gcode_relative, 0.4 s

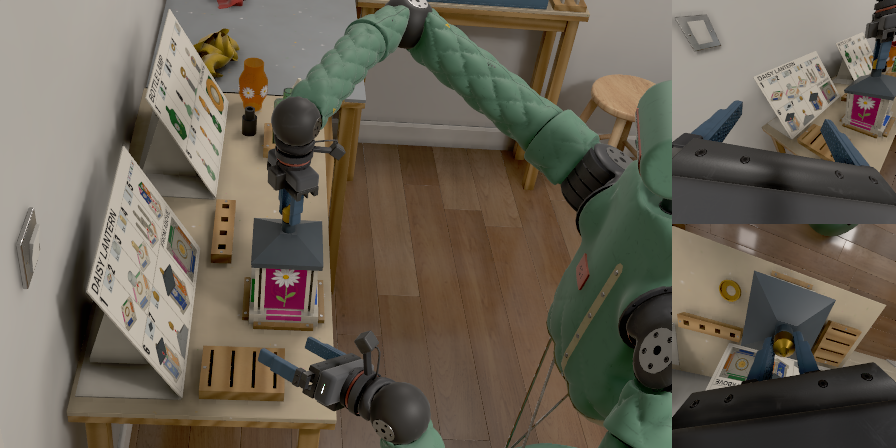R 706 -169 993, 0 0 -100, -49 87 0, 27. L 716 231 1038, 74 -67 -11, -64 -63 -43, 110. Camera 800 1238 2115, -10 -77 -63, -99 6 9

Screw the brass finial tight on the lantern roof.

T1 G91 G1 X0.2 Y0.8 Z0.1 A-0.1 B0.0 C-41.8 S0.2
